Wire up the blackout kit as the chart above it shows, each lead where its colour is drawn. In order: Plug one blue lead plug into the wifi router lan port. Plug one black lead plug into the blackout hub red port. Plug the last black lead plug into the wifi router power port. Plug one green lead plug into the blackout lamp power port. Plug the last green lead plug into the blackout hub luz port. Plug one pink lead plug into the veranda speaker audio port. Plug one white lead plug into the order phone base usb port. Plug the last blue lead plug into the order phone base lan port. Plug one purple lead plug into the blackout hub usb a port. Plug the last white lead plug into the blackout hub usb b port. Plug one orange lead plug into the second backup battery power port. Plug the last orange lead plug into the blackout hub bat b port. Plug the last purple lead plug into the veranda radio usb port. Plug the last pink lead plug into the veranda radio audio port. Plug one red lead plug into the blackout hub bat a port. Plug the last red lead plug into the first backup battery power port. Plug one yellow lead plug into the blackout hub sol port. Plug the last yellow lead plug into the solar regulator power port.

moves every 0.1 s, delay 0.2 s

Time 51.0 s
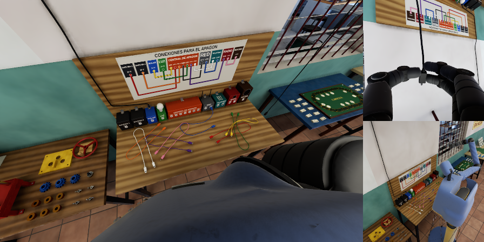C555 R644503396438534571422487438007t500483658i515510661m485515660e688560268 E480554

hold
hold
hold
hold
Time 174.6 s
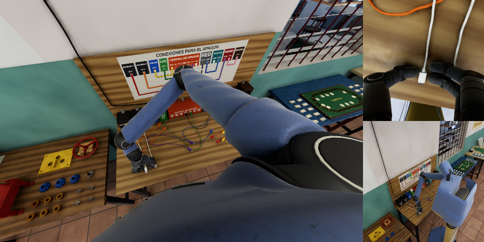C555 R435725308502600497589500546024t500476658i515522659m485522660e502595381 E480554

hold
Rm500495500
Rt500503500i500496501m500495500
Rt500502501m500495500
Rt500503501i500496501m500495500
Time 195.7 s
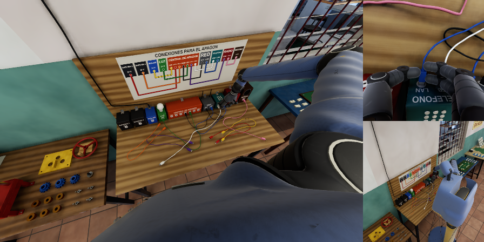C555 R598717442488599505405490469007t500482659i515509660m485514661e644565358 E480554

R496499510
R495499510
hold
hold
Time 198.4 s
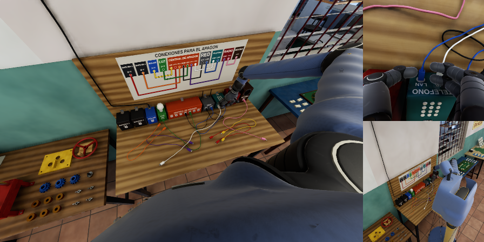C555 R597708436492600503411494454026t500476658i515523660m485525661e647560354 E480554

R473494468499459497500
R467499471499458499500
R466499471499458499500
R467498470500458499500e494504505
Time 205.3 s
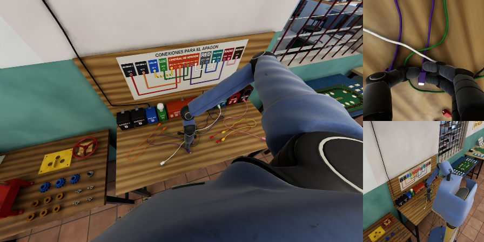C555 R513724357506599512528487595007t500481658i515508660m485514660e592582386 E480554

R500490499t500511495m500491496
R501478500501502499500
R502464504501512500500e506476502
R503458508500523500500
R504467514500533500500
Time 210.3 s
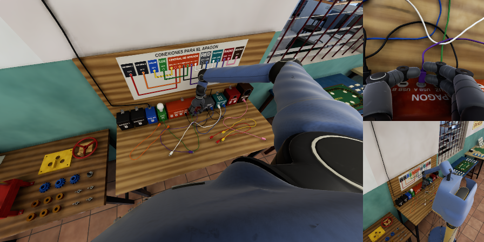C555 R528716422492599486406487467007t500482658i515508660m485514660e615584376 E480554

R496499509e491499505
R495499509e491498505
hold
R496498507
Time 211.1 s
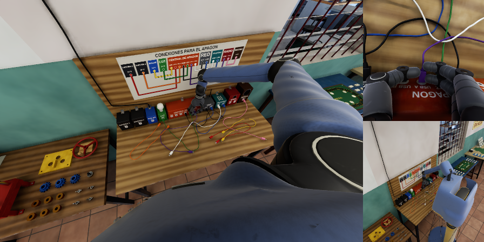C555 R528716424491599488407487465007t500482658i515508660m485514660e614583377 E480554

R497498501
R499498497
R499498497
R499498497
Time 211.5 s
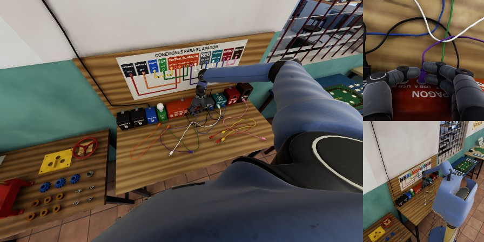C555 R528716423491599489407487465007t500482658i515508660m485514660e615583376 E480554

hold
hold
Ri500493496m500492496
Rt500504498i500502499m500499498
Rt500497501i500511500m500506500
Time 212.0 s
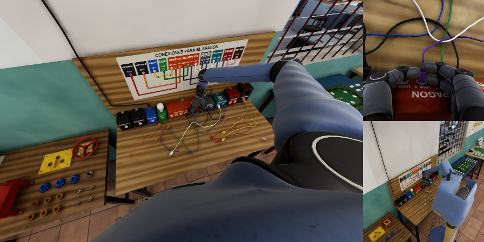C555 R528716422491599488407487466007t500482658i515508660m485514660e615583375 E480554

Rt500494501i500511500m500509500
Rt500493501i500512501m500508500
Rt500496500m500507501
Rt500499499m500506501
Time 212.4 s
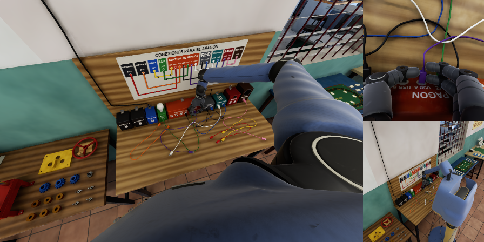C555 R528716422491599487407487466018t500478659i515517660m485519659e615583375 E480554

hold
hold
Rm500505502
hold
hold
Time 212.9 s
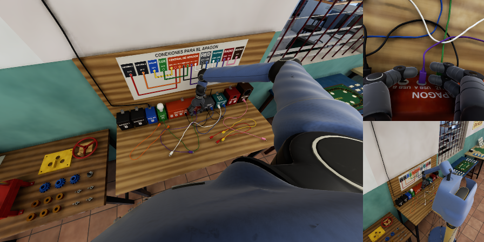C555 R528716422492599487407488467025t500476658i515523660m485523659e614583376 E480554

R499492497500499500500
R501480492501497499500m500504503
R500473479503489498500m500500501
R495474460506477497500m500497499
R484481447507466497500e503487501
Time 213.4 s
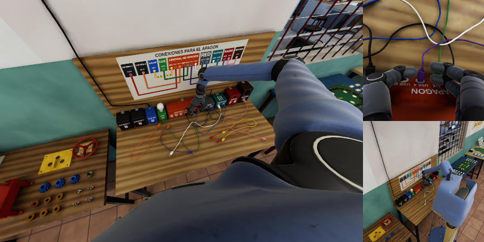C555 R529709418493599489409489460027t500476658i515523660m485526661e618580374 E480554

R473491443504460498500m500497499
R465498444502457499500
R463501444501456500500m500499500
R464500443501457500500e472505513
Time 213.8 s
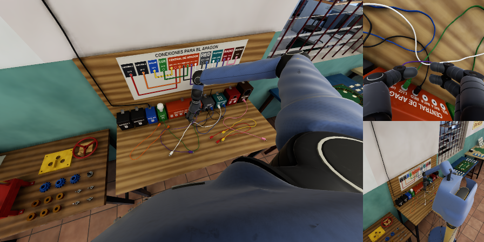C555 R519705396500600495445496417025t500476658i515523660m485523660e614577377 E480554

R464500443501457500500e468503515
R464500443501457501500
R464500443500457501500
R464499444500457501500
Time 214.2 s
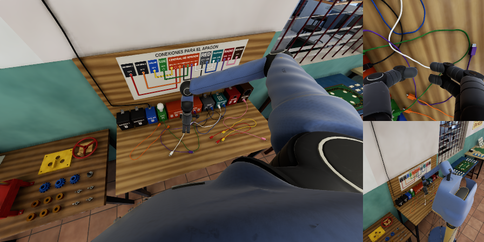C555 R504705372502600499507498400025t500476658i515523660m485523660e601579383 E480554

R464500445500457502500e456510511
R465506446500458502500e455512510
R468515450499461502500e457518506
R475522459498469502500
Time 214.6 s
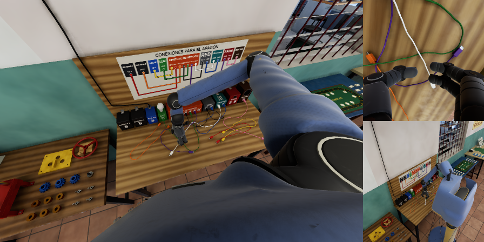C555 R487708347500600500571500429025t500476658i515523660m485523660e580584389 E480554

R482523472498479502500
R491518484499489501500
R496508494500496501500
hold
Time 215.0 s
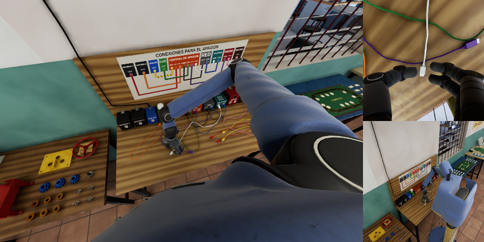C555 R481717336499600498587500452025t500476658i515523660m485523660e569593389 E480554

hold
hold
R494499491497500496500
R489501484495499492500e459493506
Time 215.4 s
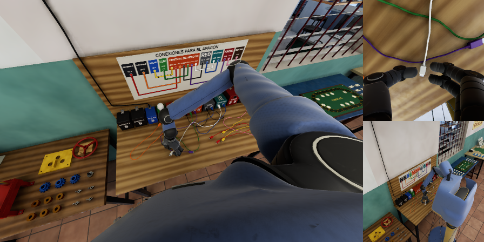C555 R480717336498600498587500452025t500476658i515523660m485523660e569593389 E480554

R487504484496499491500e449488507
R489508488497500492500e461493504
R495512493e482503500
R500513496499500499500
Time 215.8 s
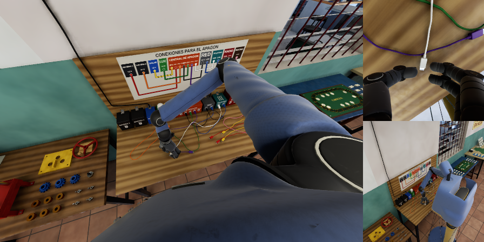C555 R476720330510599492587487453025t500476658i515523660m485523660e551591391 E480554

R501510498
R500506500
R503503506
R507500511
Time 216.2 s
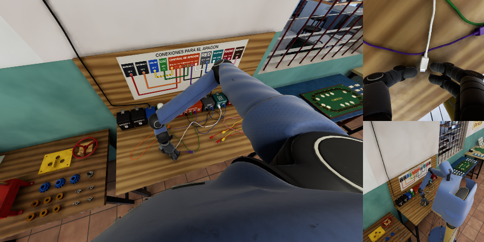C555 R476724330510599491587487453025t500476658i515523660m485523660e549593390 E480554

R510499513
R510499512
R506501508
R501502502
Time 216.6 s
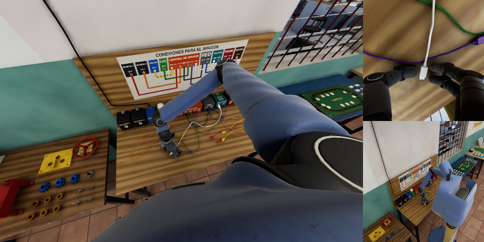C555 R481724336510599491587487453025t500476658i515523660m485523660e556592390 E480554

hold
Rt500500501
hold
Rt500499502
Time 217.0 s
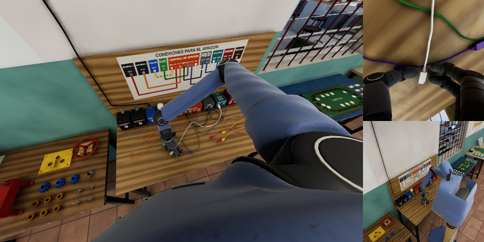C555 R481724337510599491587487453024t500477657i515523660m485523660e556592390 E480554

Rt500503502i500495500m500496500
Rt500504501m500495500
R500501498i500494500m500495500
Rt500503500i500494499m500495500
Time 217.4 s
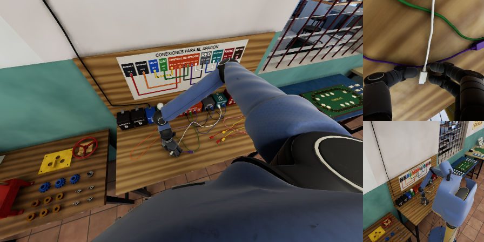C555 R480724337510599491587487453019t500478658i515520661m485520660e556592390 E480554

Rt500503500i500498499m500495500
Rt500503500i500499499m500495500
Rt500499500m500498500
Rt500503498i500495498m500497498
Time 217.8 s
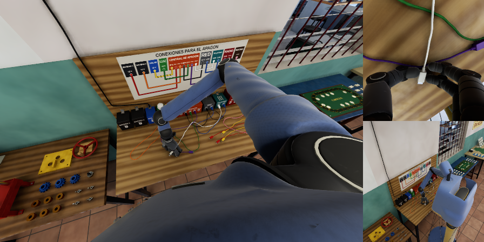C555 R480724337510599491587487453014t500481658i515519660m485514661e556592390 E480554

Rt500507497i500492497m500494497
Rt500510495i500489495m500491495
Rt500510495i500490496
Rt500510495m500491496
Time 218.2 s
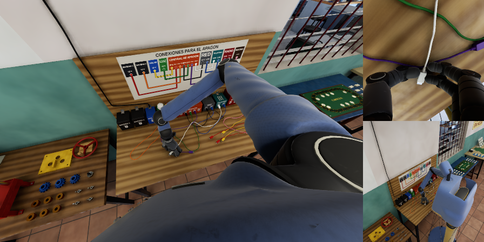C555 R481725337510599491587487453010t500482658i515514658m485514659e556592390 E480554

Ri500495498
Rm500490496
Rt500510495i500495498
hold
R501493499
R502483499500501499500
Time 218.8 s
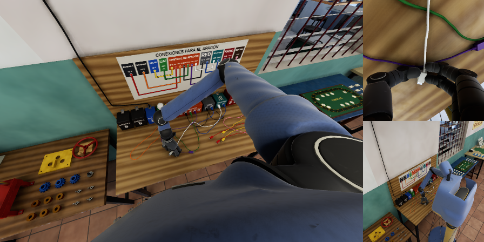C555 R481724336510599491587487453008t500483658i515511658m485514660e557592390 E480554

R513475505501508500500
R530471512502518502500t500511494i500494497m500489495
R542472517503525503500e573477495
R548476519503527502500e576477490
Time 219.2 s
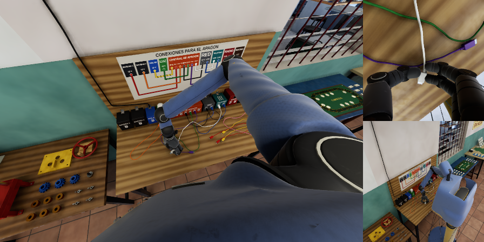C555 R490714340507599492577490437007t500483658i515511658m485514660e568586391 E480554

R549479520503529502500e577480483
R550479522504531502500
R551480524504531501500
R551482528504532500500
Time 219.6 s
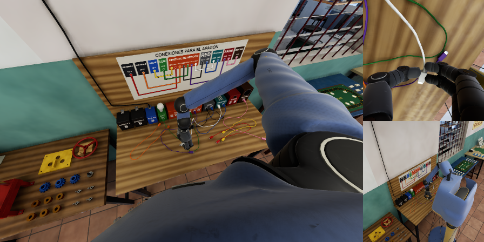C555 R511705350500600496543496410007t500483658i515511658m485514660e600577384 E480554

R547487534503533499500e561483470
R543492539502534499500e551486471
R540497544501534499500e542490473
R537501548501533499500e534492477
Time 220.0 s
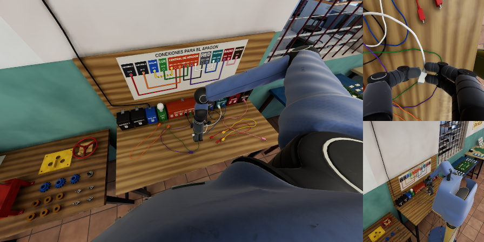C555 R531701366499600499494499400007t500483658i515511658m485514660e626570371 E480554

R533503551500533500500e526494481
R528505553499533500500e517498487
R519509555498531501500e505501496
R506513557497529502500
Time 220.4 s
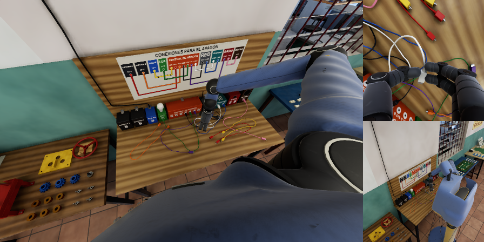C555 R543702385499600498452498412007t500483658i515511658m485514660e637567364 E480554

R496517556497526503500
R489520553497524504500
R489521544497521504500
R491518531499516504500
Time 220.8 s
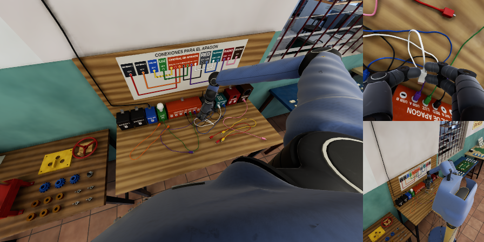C555 R543710409493600494422491438007t500483658i515511658m485514660e631571367 E480554

R494512517501509503500
R497504505501503501500
Re497499502
R499498498501500500500
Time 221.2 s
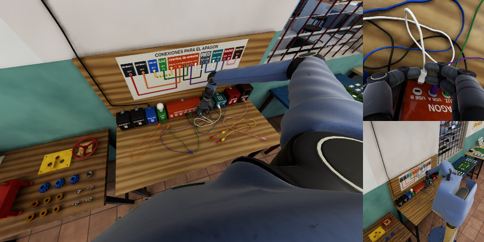C555 R541716419488599493413487452007t500483658i515511658m485514660e627576369 E480554

hold
hold
hold
hold
hold
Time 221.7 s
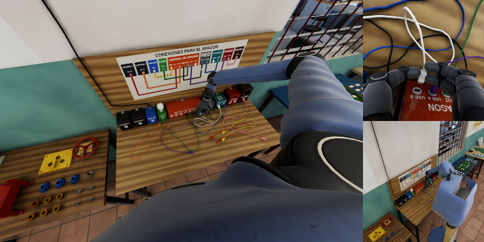C555 R541716419488599494413487452007t500483658i515511658m485514660e627575369 E480554

R500499498
hold
hold
R499498498
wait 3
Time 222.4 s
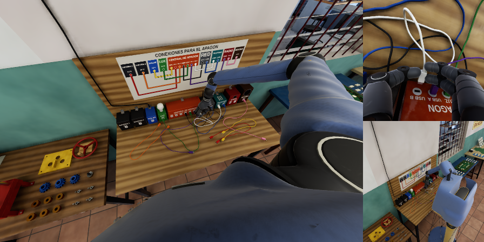C555 R541716418488599494413487452007t500483658i515511658m485514660e627575369 E480554

R498498503505503499500
R496499507508505497500
R496499507506504498500
R496498506
R498497505t500508496i500497499m500491497
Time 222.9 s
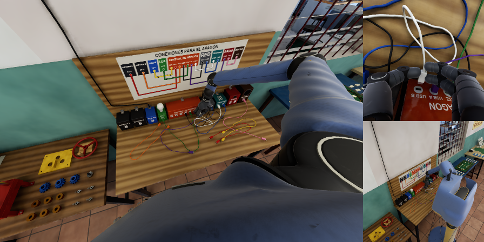C555 R540716421491600501411492455007t500483658i515511658m485514660e627576369 E480554

R498497505501500500500
R498499505
R498499504
R498499504i500496498m500491496
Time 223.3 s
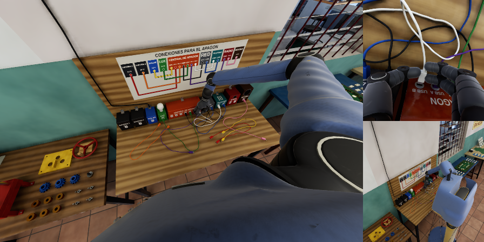C555 R539716423491600502411493455008t500483659i515511659m485514660e626576370 E480554

R498499504t500510495i500495497m500490495
R497499505i500494497m500489495
R497499507t500511494m500488495
R496499508
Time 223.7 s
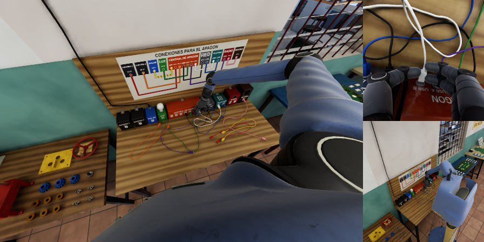C555 R539716425491600502411493455007t500483659i515512659m485514661e625576371 E480554

R496499509t500511494
Ri500493496
hold
R497499504
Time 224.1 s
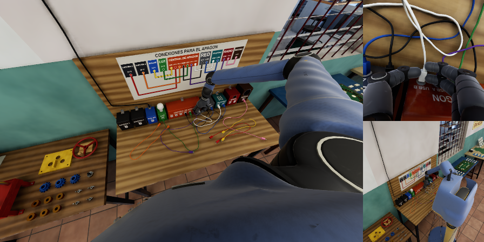C555 R539716427490600502411493455007t500483659i515511659m485514661e624576372 E480554

hold
hold
R498499500
R499499497
R500499496
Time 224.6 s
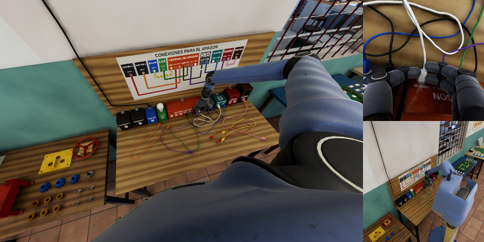C555 R539716427490599503411492455007t500483659i515511659m485514661e625576372 E480554

hold
hold
R499499497i500494497
Rt500507496i500498498m500493496
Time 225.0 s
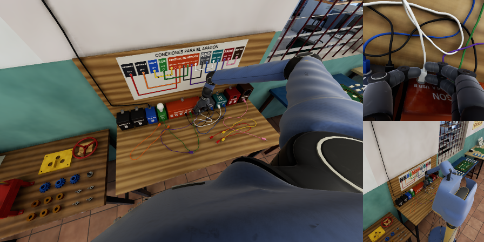C555 R539716426490599503411493455007t500483659i515511659m485514661e626576370 E480554

Rt500500498i500505500m500501498
Rt500496500i500508501m500505499
Rt500496500i500508501m500506499
Rt500496500m500505500
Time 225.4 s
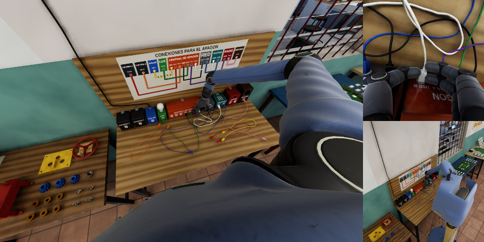C555 R539716426490600503411493455010t500482658i515514659m485515660e625576370 E480554

Rt500499500i500502500m500505501
hold
hold
hold
